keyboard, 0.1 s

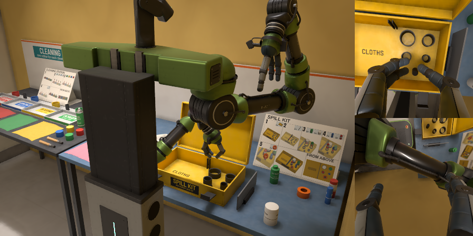R 293 276 993, 0 100 0, 54 0 84, 126, tips 0 -75 146, 12 74 147, -12 74 147. L 170 736 1334, 13 97 22, 84 1 -54, 16, tips 0 16 143, 12 -17 145, -12 -17 145. Base. Camera 1736, 0 38 93, 100 1 0

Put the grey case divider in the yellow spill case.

L> d16 f3 s10 z10
